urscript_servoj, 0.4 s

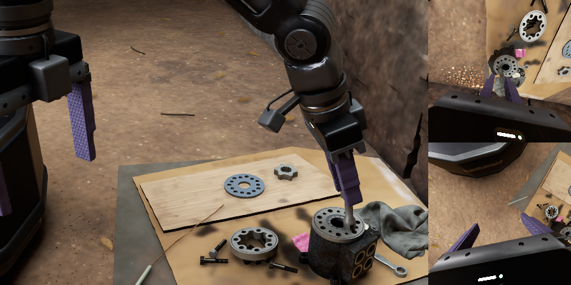R joints -32 49 -7 103 -20 39 44, 461 20 299, 0 0 -100, 0 100 0, 110. L joints -4 83 -43 51 18 33 28, 705 354 168, 26 23 -94, -66 75 0, 27. Torso joints 46. Camera 855 -278 601, -45 74 -50, 85 52 1
servoj([-0.5566, 0.8618, -0.1261, 1.7980, -0.3501, 0.6772, 0.7614]) # right
rq_move(0) # right
servoj([-0.0634, 1.4517, -0.7539, 0.8928, 0.3085, 0.5693, 0.4949]) # left
rq_move(192) # left
set_torso([0.046])

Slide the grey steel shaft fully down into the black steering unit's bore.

servoj([-0.0590, 1.4666, -0.7577, 0.8584, 0.3072, 0.5882, 0.5077]) # left
